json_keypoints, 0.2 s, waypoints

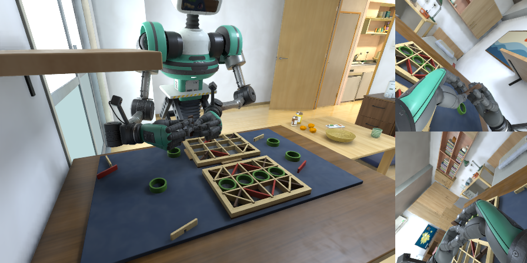R 518 -232 176, -12 99 7, 99 12 -1, 0, tips 15 39 124, 24 54 126, 6 54 125, -10 40 62, -21 40 57. L 513 -206 146, 28 -96 -9, -96 -28 4, 1, tips 15 -39 124, 24 -54 126, 7 -55 126, -11 -43 56, -22 -41 51. Base. Camera 1019 -441 384, -83 40 -40, 44 90 -1
{"right": {"points": [532.4, -350.4, 167.2, 508.4, -232.7, 175.9, 528.3, -230.4, 175.7], "thumb": [15.2, 39.4, 124.4], "index": [23.9, 54.0, 125.8], "middle": [5.8, 54.2, 124.6], "ring": [-9.9, 40.3, 62.4], "little": [-20.9, 39.8, 56.7]}, "left": {"points": [479.7, -91.4, 156.9, 503.0, -209.1, 146.6, 522.7, -203.4, 145.7], "thumb": [15.1, -38.9, 124.1], "index": [24.3, -54.0, 125.9], "middle": [6.6, -54.9, 125.7], "ring": [-10.6, -42.6, 56.0], "little": [-22.0, -41.5, 51.3]}, "base": [0.0, 0.0, 0.000]}

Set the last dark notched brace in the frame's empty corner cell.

{"right": {"points": [532.5, -350.4, 167.2, 508.5, -232.7, 175.9, 528.4, -230.4, 175.7], "thumb": [17.2, 57.8, 117.6], "index": [21.9, 43.9, 121.8], "middle": [5.8, 47.2, 121.6], "ring": [-9.9, 40.2, 59.4], "little": [-20.9, 39.8, 54.7]}, "left": {"points": [479.6, -91.5, 157.0, 503.0, -209.1, 146.7, 522.2, -203.5, 145.8], "thumb": [15.1, -37.9, 124.1], "index": [24.3, -54.0, 124.9], "middle": [6.6, -55.9, 125.7], "ring": [-10.8, -42.9, 55.6], "little": [-21.3, -40.6, 51.9]}, "base": [-0.1, -0.1, 0.000]}
